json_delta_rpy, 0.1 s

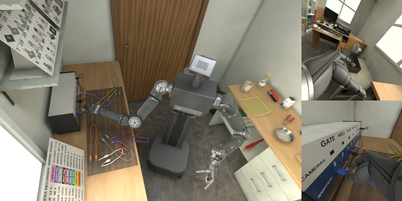R 256 -779 132, 33 -55 -77, -86 -51 0, 1, tips 13 29 104, 13 50 105, 5 37 62, -8 33 55, -17 33 50. L 501 181 201, 56 -74 -37, -76 -64 11, 61, tips 13 11 103, 13 -88 104, 5 -37 62, -8 -34 56, -18 -32 50. Base. Camera 914 -106 1282, -64 -13 -76, -29 95 8

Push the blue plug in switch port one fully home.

{"right": {"grip": 0.07}}
